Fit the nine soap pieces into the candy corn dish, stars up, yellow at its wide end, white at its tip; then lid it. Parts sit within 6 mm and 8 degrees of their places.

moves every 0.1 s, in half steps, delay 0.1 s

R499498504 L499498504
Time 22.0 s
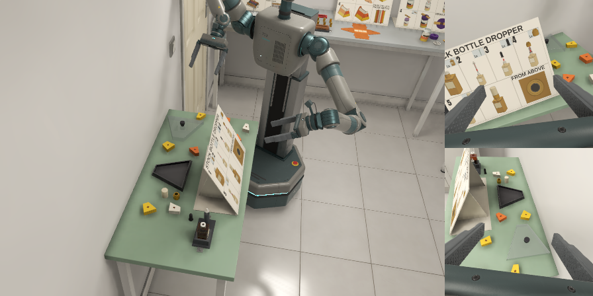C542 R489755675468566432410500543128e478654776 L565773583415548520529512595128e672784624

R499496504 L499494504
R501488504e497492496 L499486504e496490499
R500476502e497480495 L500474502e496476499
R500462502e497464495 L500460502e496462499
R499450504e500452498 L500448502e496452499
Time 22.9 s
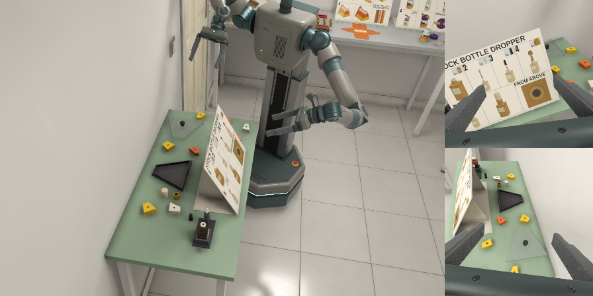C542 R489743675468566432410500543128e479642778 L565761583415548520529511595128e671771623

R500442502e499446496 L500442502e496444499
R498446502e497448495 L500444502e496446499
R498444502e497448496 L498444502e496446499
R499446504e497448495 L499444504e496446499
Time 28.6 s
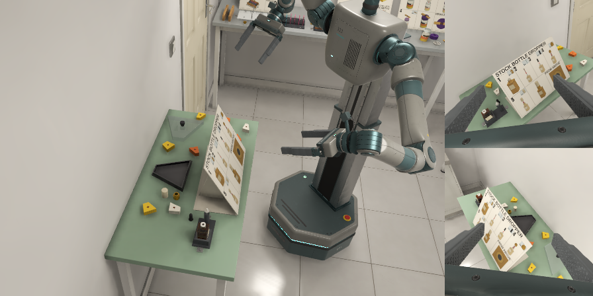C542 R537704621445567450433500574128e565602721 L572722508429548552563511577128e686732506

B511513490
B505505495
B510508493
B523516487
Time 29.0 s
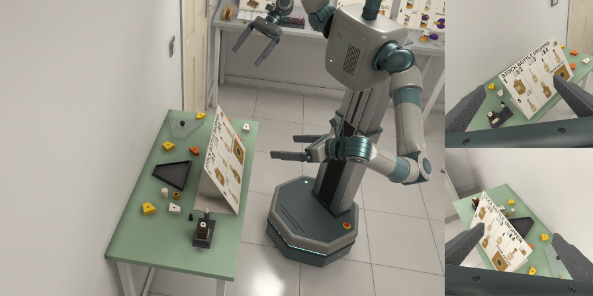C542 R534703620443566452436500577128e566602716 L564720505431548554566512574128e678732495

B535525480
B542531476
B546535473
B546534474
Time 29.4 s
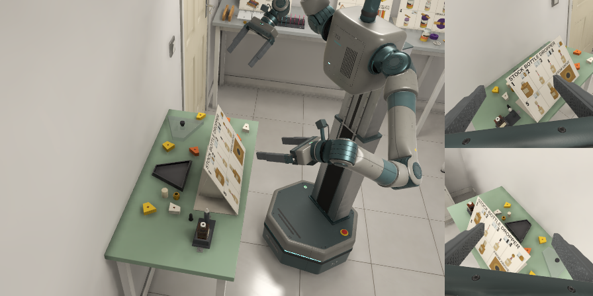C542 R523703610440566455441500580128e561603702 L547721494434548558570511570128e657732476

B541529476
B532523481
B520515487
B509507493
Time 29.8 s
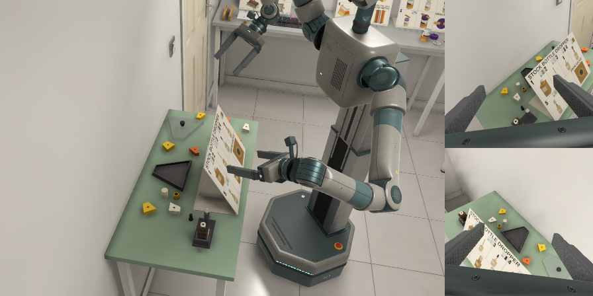C542 R512703601437567460446500584128e557602695 L529721483438548562575511565128e642732462

B507505495
B514511492
B526521485
B537529480
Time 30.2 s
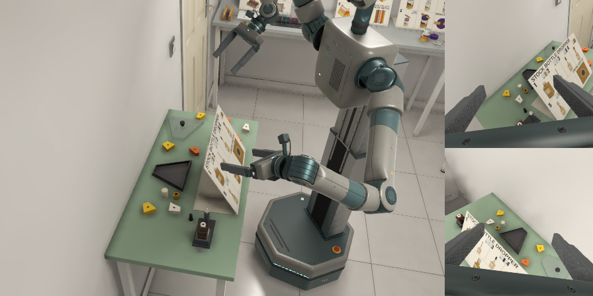C542 R511702602436566461448501586128e555602689 L523719484440548563576513563128e631732454

B545534476
B548536475
B546535475
L510490510 B541531477
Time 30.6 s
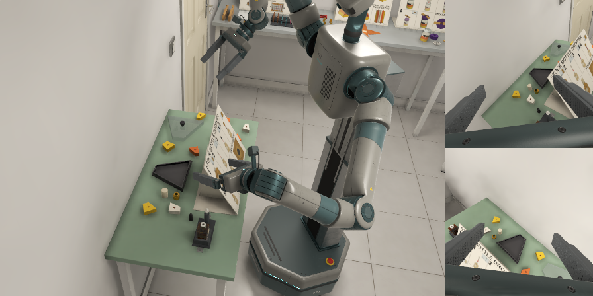C542 R493704588434567466454500589128e547602674 L498722469445548568581511558128e605732435

B533525481
B522517487
B511508494
B506505496
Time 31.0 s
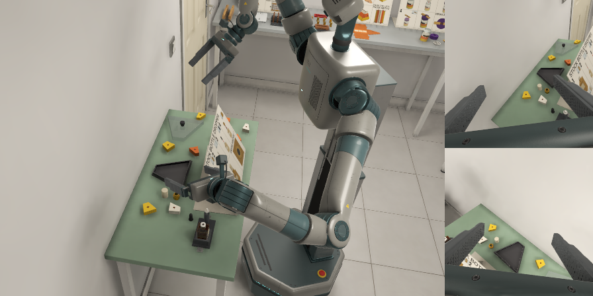C542 R485703583432566469459500591128e543602669 L483721464448548571584511553128e591731426

B510512492
B520524485
B529535479
B536542476
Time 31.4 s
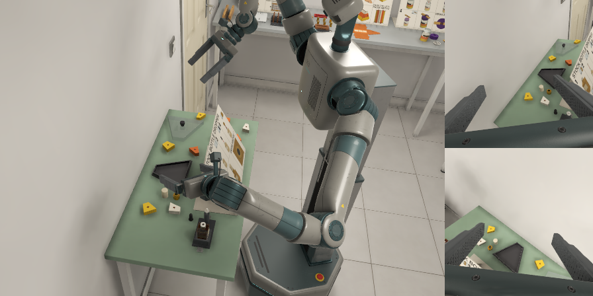C542 R483702583430566471462501592128e540602661 L477719464450549572585513551128e579732417

B538544474
B538543474
B533539476
B527531480
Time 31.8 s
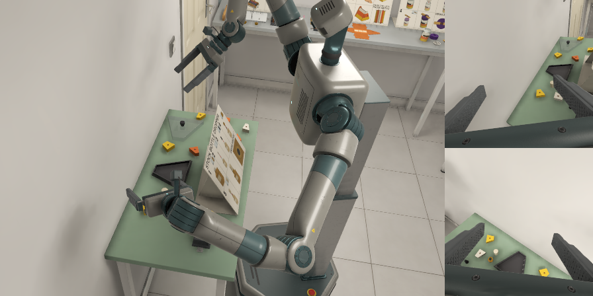C542 R469704568429567477469500595128e536602646 L454722450456548576589511544128e555732400

B518520486
B508509494
hold
hold
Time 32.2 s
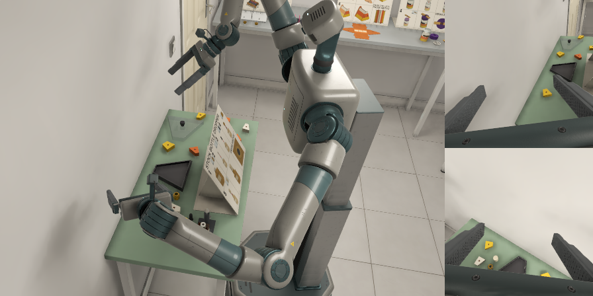C542 R465703566428566479473500596128e535602642 L446721448459548577591511541128e547731395

hold
hold
hold
hold
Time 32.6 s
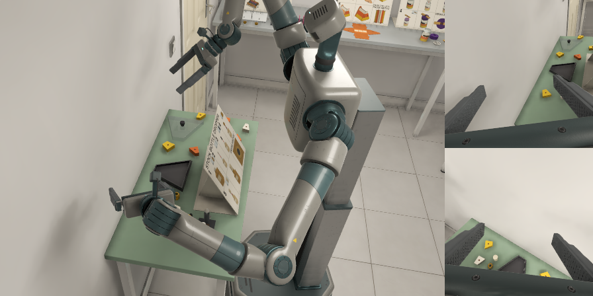C542 R466703567428566479472500596128e534602641 L447720449459548577590512541128e548732395

hold
hold
hold
hold
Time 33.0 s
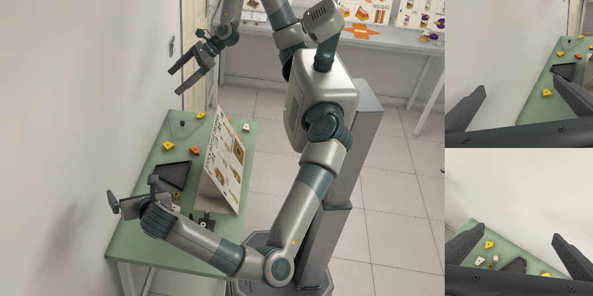C542 R465703566428566479472500596128e534602641 L446721448459548577590511541128e548732395

hold
hold
hold
R492516493500500500480e462524502
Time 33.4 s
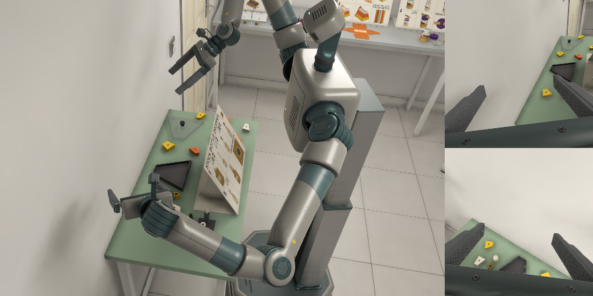C542 R465703566428566479472500596128e534602641 L447721449459548577590512541128e548732395

R482534481500498500460e425550503
R464562467500498500474e378590505
R450584455500496500478e355620500
R440604445e350628478
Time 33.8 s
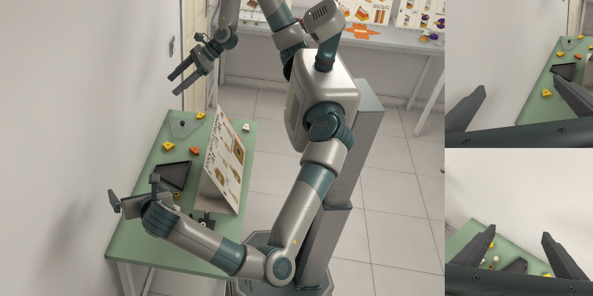C542 R463708563428566479472500596087e525608642 L447721449459548577590512541128e548732395

R438614439498496500500e364622453
R441620433498494500500
R445622430e385628440
R447624429498494500500e393652455
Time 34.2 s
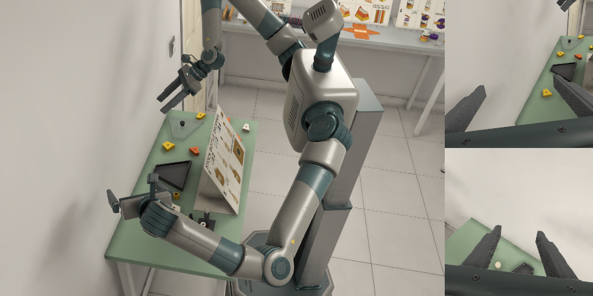C542 R452725554429567478470500595066e503627636 L446721449459548577590511541128e548732395

R449628431500494500500e402666463
R452632434500492500500e419660456
R454634436e432662459
R462636436498492500500e446662456
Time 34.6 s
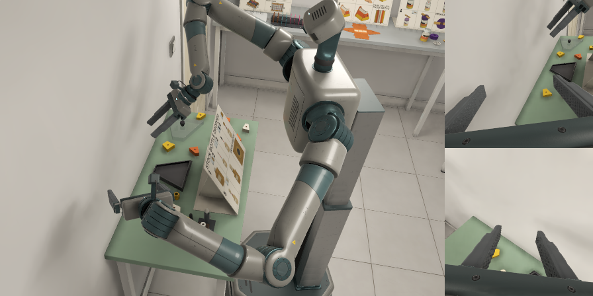C542 R442749541430567476467500594066e484657626 L446721449459548577590512541128e548732395

R469638439e456654456
R478640441498492502500e467638448
R482644444e476632442
R489646447500492500500
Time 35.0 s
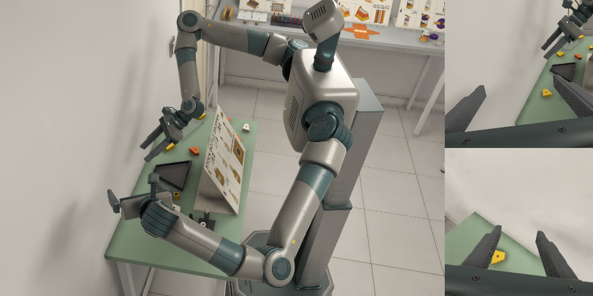C542 R437768532431567473464500593066e479675620 L446721449459548577590511541128e548731395

R494648450500492500500e495642454
R499648455e505652464
R504650462500494500500
R508644472
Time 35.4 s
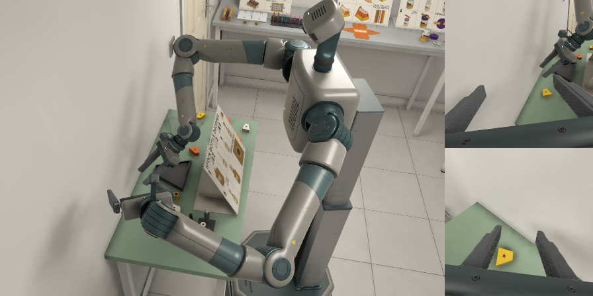C542 R435796522432568471460500592066e477703611 L446721448459548577590511541128e548731395

R509630476498494500500
R509606484
R506582491
R505550495
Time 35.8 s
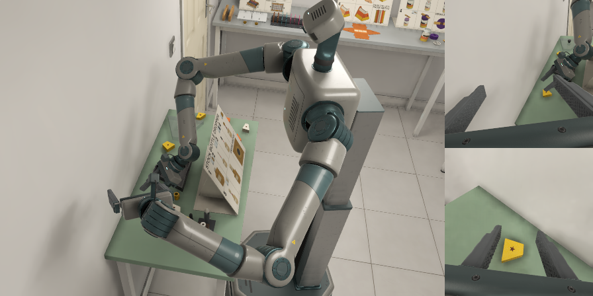C542 R436816518433568469458500591066e481719606 L447721449459548577590511541128e548731395

hold
hold
hold
hold
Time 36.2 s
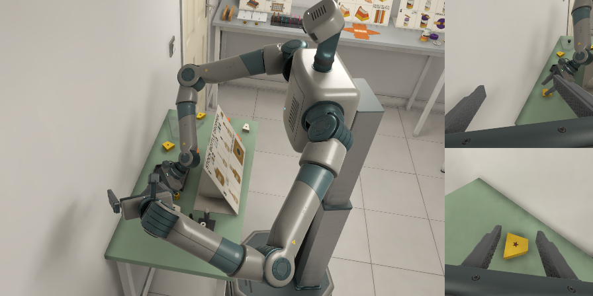C542 R437821518433567469458501591066e481722605 L447721449459548577590511541128e548731395

hold
hold
R503496504
hold
R503496505
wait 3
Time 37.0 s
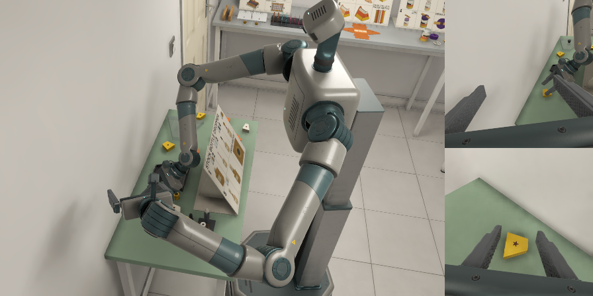C542 R437821518433568468458501591066e481722606 L447721449459548577590511541128e548731395

R502510502
R502524502
R504532501
R502534502e513536495
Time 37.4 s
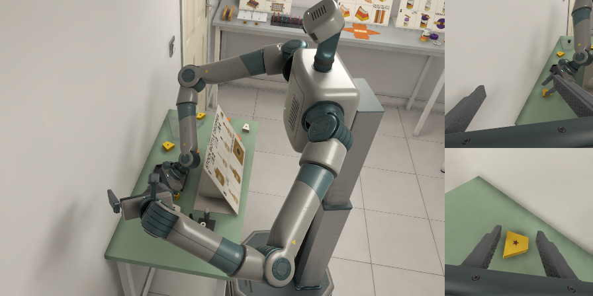C542 R437823518433568469458501591066e482723605 L447721449459548577590511541128e548731395

R502524502e512536500
R502518502e513534505
Re509522504
R502502502500500502475
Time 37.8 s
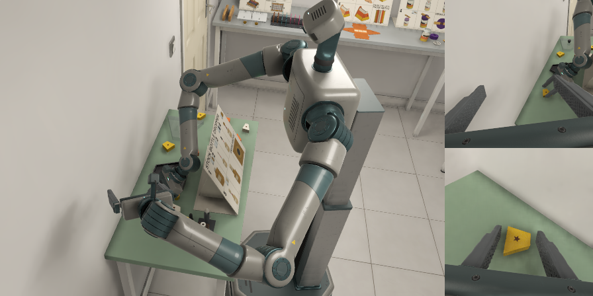C542 R437828518433568469458501591066e484729606 L446721449459548577590511541128e548731395

hold
R500498502
hold
hold
R501490504500500500493
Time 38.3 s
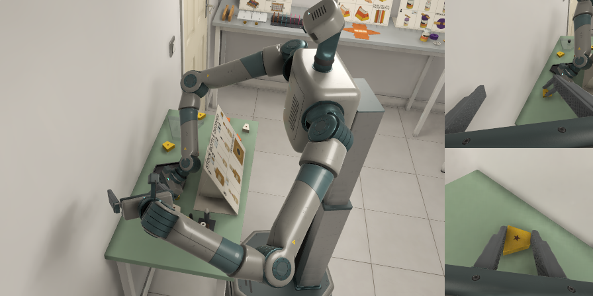C542 R437828518433567469458500591046e484730606 L447721449459548577590512541128e548731395

R501480504500500500504
R501462504
R503444504500498500500
R500418508
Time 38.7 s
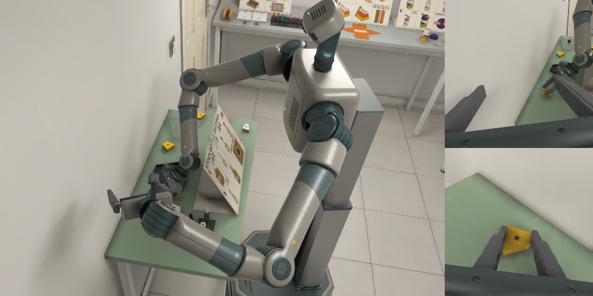C542 R437824518433567469458500591046e484728607 L446721449459548577590511541128e548731395

R497396517498494502500
R492384540495488507500
R491388565494478511500
R498412590493470514500
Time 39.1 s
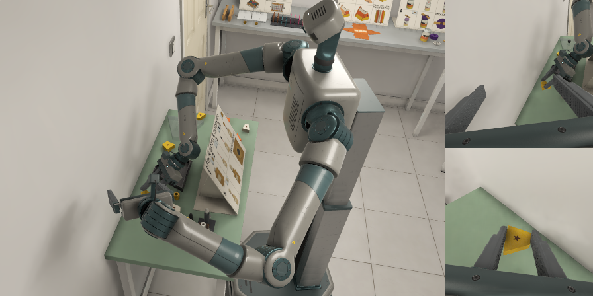C542 R436809521433566465454500589046e481717613 L446721448459548577590511541128e548731395

R510440606490462512500
R528468615492458510500
R543486620493454508500
R560500620495452505500
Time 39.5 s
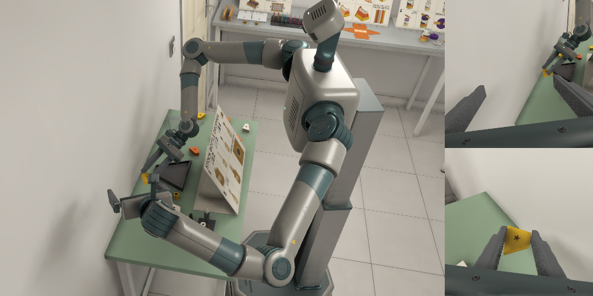C542 R437799538438560449437500578046e485709637 L446721449459548577590512541128e548731395

R572512622498448502500
R584522621500446500500
R593532622504446497500
R596544619507446494500
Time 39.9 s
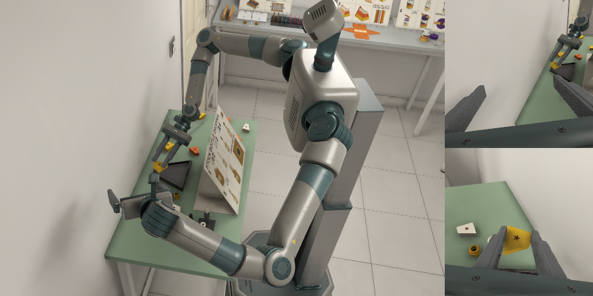C542 R450802559456558432416500554046e502709668 L447721449459548577590512541128e548731395

R597554615511446494500
R591564604513450495500
R582566589513454495500
R566562570511464496500
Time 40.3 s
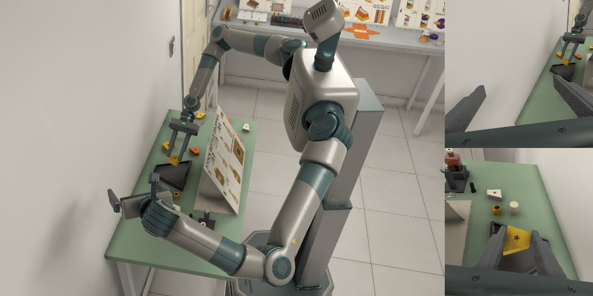C542 R464812577478564426404500528046e515713680 L447721449459548577590512541128e548731395

R549550551509472496500
R531534532
R515516515504490499500
hold
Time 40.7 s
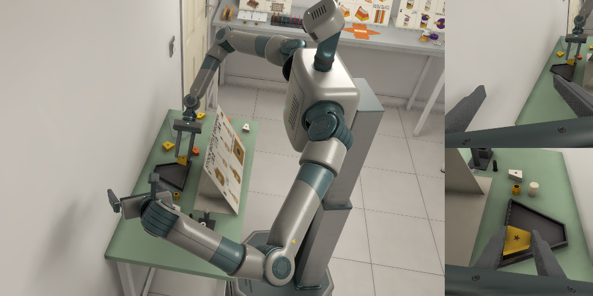C542 R470818583488567427401501516046e518716682 L446721449459548577590512541128e548731395

hold
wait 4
R504498499
R504498497
hold
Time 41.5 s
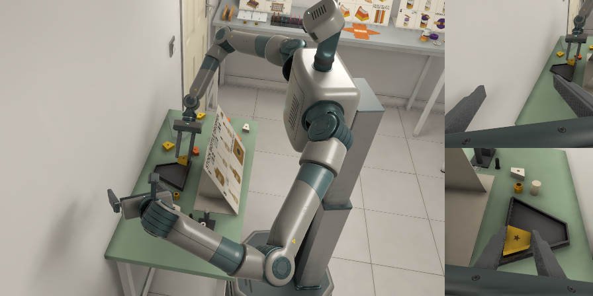C542 R471819583489567427401500515046e518715681 L446721449459548577590512541128e548731395

hold
hold
R500510500
R498520498500502500500
R498530498
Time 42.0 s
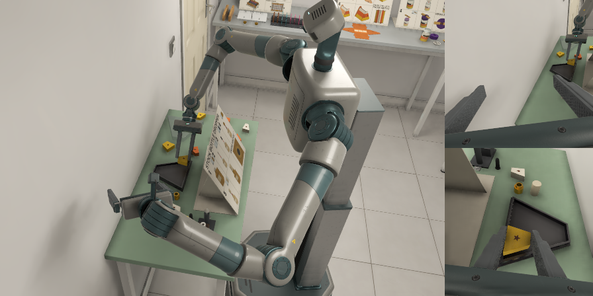C542 R470819583489567427401500515046e518717681 L447721449459548577590512541128e548731395

R500530500
R503526504
R508520507
R507514505500500502500
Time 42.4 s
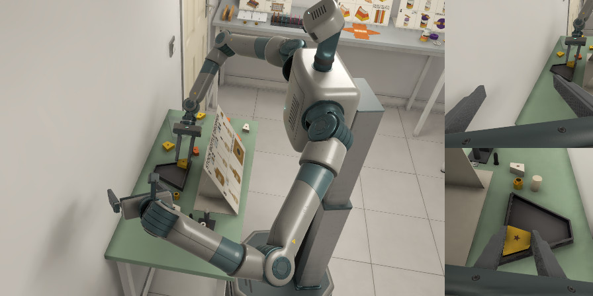C542 R470824583489568427401501516046e518721680 L446721449459548577590511541128e548731395

R505510503
hold
hold
R502500500
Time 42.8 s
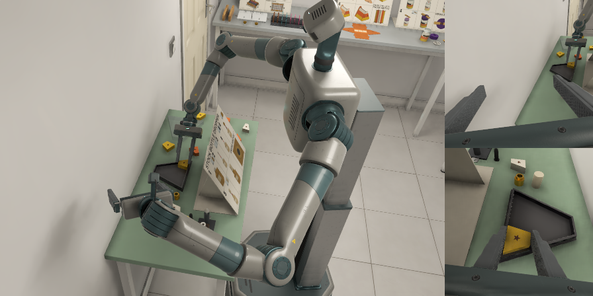C542 R471826583488568427401500516046e519722680 L447721449459548577590512541128e548731395

hold
hold
R502498502500500500510
R502498502500500500508
hold
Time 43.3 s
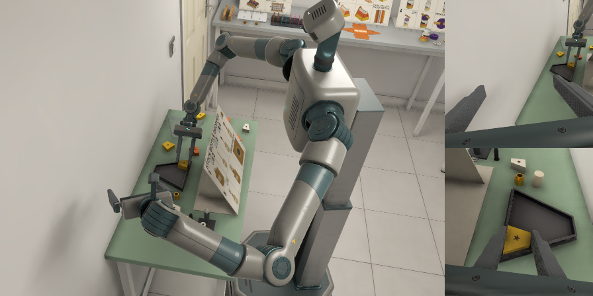C542 R471826583488568427401500516054e519722680 L447721449459548577590512541128e548731395

hold
R502492500500500500504
R502484500
R497474505500502500508
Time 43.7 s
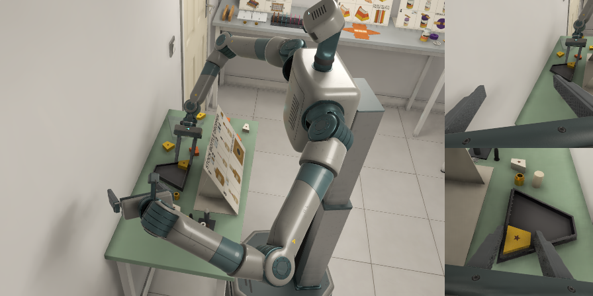C542 R471826583488568427401500516058e519721680 L446721449459548577590512541128e548731395

R487468517504508499500
R471470537506518499500
R449478562510530498500
R434488585509540496500
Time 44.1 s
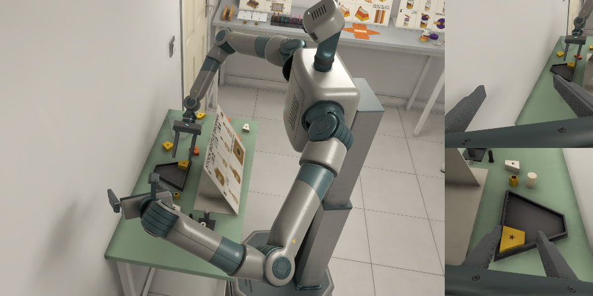C542 R468822587484569429402500522066e518717681 L446721449459548577590512541128e548731395

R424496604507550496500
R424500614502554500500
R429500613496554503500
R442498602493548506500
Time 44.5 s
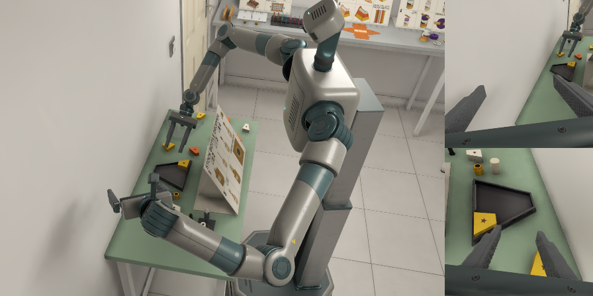C542 R456821603468572438411500546066e520712685 L446721449459548577590511541128e548731395

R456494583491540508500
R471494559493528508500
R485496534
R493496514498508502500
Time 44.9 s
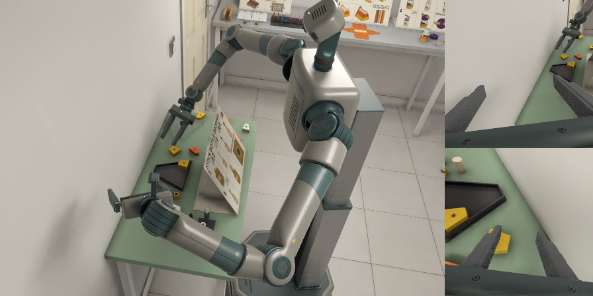C542 R448821616453568444424500564066e531717690 L447721449459548577590512541128e548731395

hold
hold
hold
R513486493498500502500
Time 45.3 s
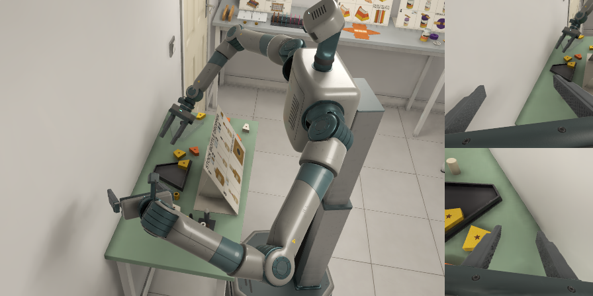C542 R448821616452568444425500566066e531717690 L446721449459548577590511541128e548731395

R525480483495500505500
R548488464495502505500
R563502448
R562510442500502500500
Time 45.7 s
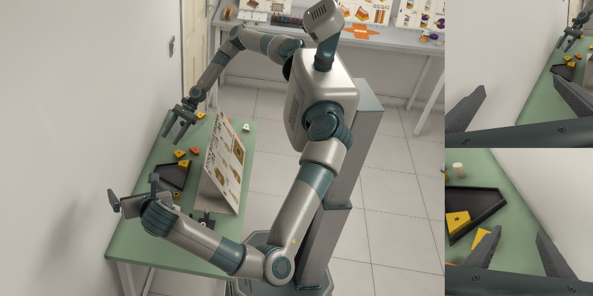C542 R453819612450565443425500566066e534717692 L447721449459548577590512541128e548731395

R551508449504502497500
R532504467
R519502484504500497500
hold
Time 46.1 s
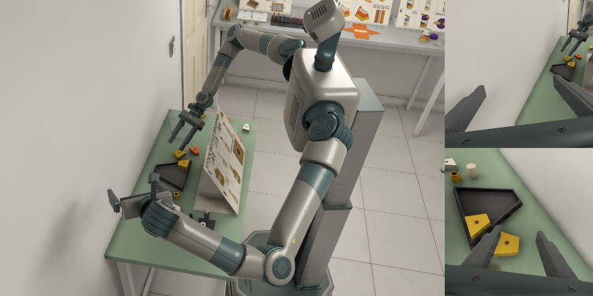C542 R460821605450567445426500567066e531715690 L446721449459548577590511541128e548731395

hold
hold
R502498500
R505502495
R513506485
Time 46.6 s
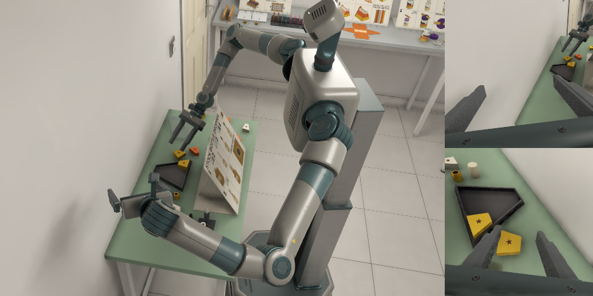C542 R460821605450567445426500567066e530715690 L447721449459548577590512541128e548731395

R519514482
R517522484
R510526490
R505528495
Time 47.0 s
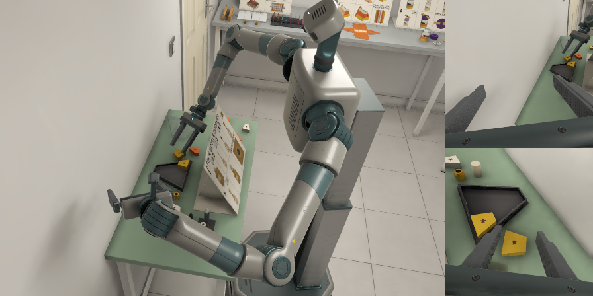C542 R462823603451567445425500567066e530717689 L446721449459548577590511541128e548731395

R504524499
R502520502
R502512502
hold
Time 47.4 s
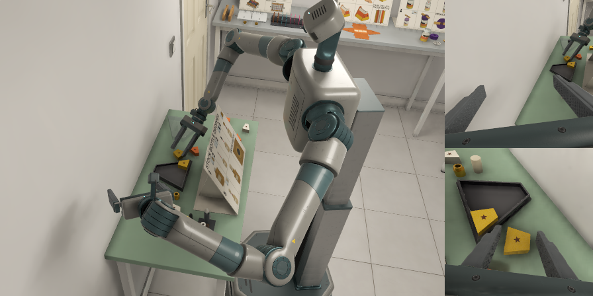C542 R463827603451567445425500567066e530721688 L446721449459548577590512541128e548731395

R502500500500500500475
R502500500
hold
hold
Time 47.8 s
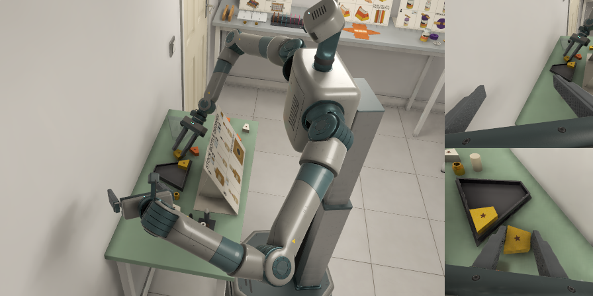C542 R462828603451567445426500567046e530721688 L447721449459548577590512541128e548731395

R502496500
R502488500500500500493
R500472500500500500504
R496450501500502500500
R478432504502512498500e474440503
